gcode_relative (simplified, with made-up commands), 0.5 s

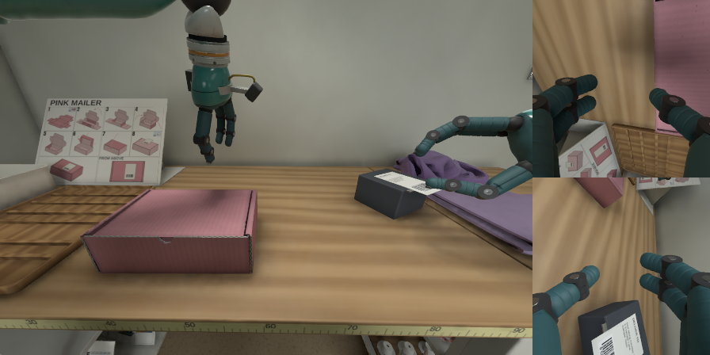R 473 -267 155, 42 81 -41, 58 10 81, 39, tips 0 -30 146, 12 26 146, -12 26 146. L 568 101 165, 33 11 -94, -93 21 -31, 51, tips 0 36 146, 12 -31 147, -12 -33 147. Base. Head 0 22. Camera 200 0 242, 93 0 -37, 0 -100 0

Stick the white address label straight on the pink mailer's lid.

T1 G91 G1 X8.8 Y-65.4 Z-11.2 A0.8 B-8.9 C2.8 S37.5
T1 M100 (thumb) 0.0 0.9 1.6
T1 M100 (index) 0.0 4.8 2.0
T1 M100 (middle) 0.0 6.0 2.0
T2 G91 G1 X-4.8 Y3.7 Z-1.2 A1.0 B-8.8 C-32.9 S31.3
T2 M100 (thumb) 0.0 -7.4 0.1
T2 M100 (index) 0.0 8.4 0.0
T2 M100 (middle) 0.0 9.1 0.0
